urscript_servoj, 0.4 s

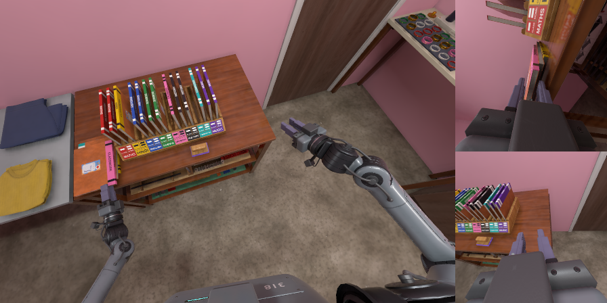R joints -16 55 3 131 -25 -28 61, 497 -274 257, 84 33 -43, 37 -93 0, 28. L joints -25 35 -15 80 45 17 -42, 406 515 32, 96 29 0, 1 0 -100, 28. Torso joints 462. Base. Camera 215 -8 789, 36 -5 -93, -14 -99 0
servoj([-0.2861, 0.9522, 0.0471, 2.2847, -0.4432, -0.4911, 1.0719]) # right
rq_move(180) # right
servoj([-0.4425, 0.6044, -0.2632, 1.4001, 0.7911, 0.3020, -0.7313]) # left
rq_move(180) # left
set_torso([0.462])
set_base([0.000, 0.000, 0.0000])

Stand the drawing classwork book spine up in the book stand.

servoj([-0.2864, 0.9521, 0.0472, 2.2843, -0.4434, -0.4901, 1.0720]) # right
servoj([-0.4046, 0.6055, -0.2659, 1.3798, 0.7667, 0.2861, -0.7345]) # left
set_base([0.000, 0.000, 0.0002])
